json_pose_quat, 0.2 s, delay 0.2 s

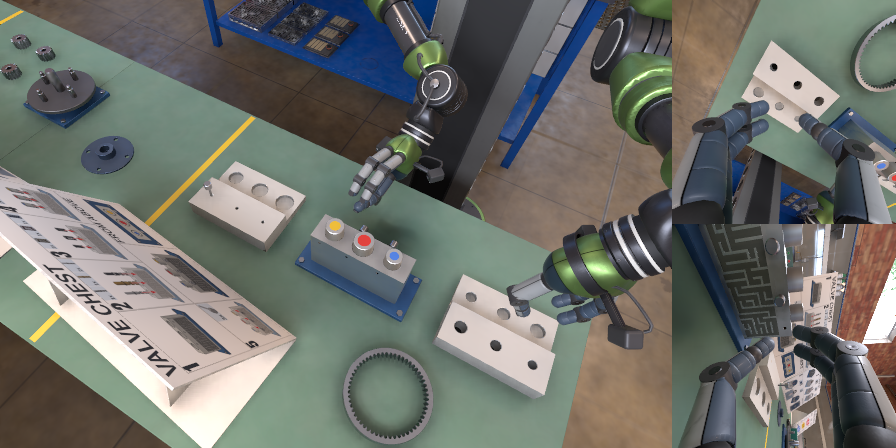R 451 -33 936, 98 -16 -7, 6 -2 100, 20, tips 0 -19 145, 12 18 147, -12 18 147. L 526 265 1002, -1 3 -100, 51 -86 -3, 33, tips 0 25 146, 12 -24 147, -12 -24 147. Base. Camera 832 112 1490, -48 -24 -84, -50 87 4
{"right": {"position": [0.451, -0.033, 0.936], "rotation": [0.518, 0.560, 0.469, 0.445], "gripper": 0.020, "thumb": [0.000, -0.019, 0.145], "index": [0.012, 0.018, 0.147], "middle": [-0.012, 0.018, 0.147]}, "left": {"position": [0.526, 0.265, 1.002], "rotation": [0.017, -0.965, -0.263, 0.000], "gripper": 0.033, "thumb": [0.000, 0.025, 0.146], "index": [0.012, -0.024, 0.147], "middle": [-0.012, -0.024, 0.147]}, "base": [0.000, 0.000, 0.000]}

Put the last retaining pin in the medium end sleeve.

{"right": {"position": [0.454, -0.088, 0.957], "rotation": [0.413, 0.776, 0.332, 0.343], "index": [0.012, 0.019, 0.146]}, "left": {"position": [0.527, 0.266, 1.002], "thumb": [0.000, 0.026, 0.146], "index": [0.012, -0.025, 0.147]}}
